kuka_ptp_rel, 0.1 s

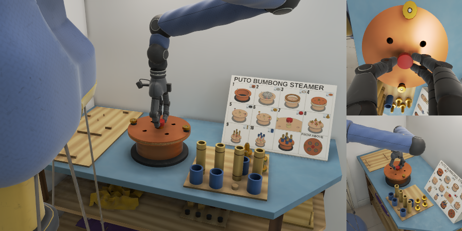R joints 76 52 -103 118 -73 -19 164, 585 -279 145, 0 -1 -100, 99 -16 0, 32, tips 0 -28 176, 15 27 177, -15 26 178. Torso joints 908. Base. Camera -616 -450 696, 91 9 -40, 10 -100 0

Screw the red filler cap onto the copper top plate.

PTP_REL {A1 -0.04, A2 0.06, A3 0.04, A4 0.02, A5 0.02, A6 0.03, A7 0.37}
GRIP(17.3)
SET_thumb({thumb_x 0.0, thumb_y -1.2, thumb_z 0.4})
